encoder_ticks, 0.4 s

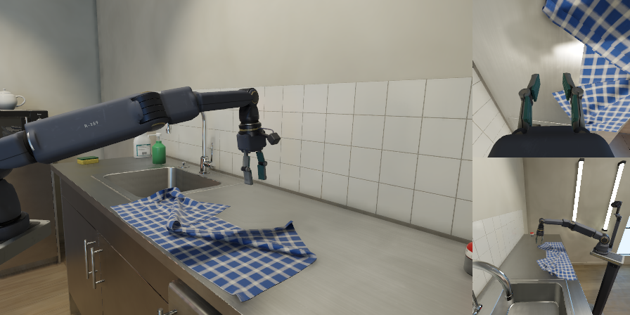R joints -17 71 73 38 -68 87 99, 618 356 1039, 12 7 -99, -70 -71 -14, 42. Camera 641 -544 1247, -9 98 -17, 100 9 2
1851,2854,2876,2486,1270,3042,3170,42

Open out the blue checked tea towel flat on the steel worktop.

1813,2865,2920,2514,1245,3065,2886,42
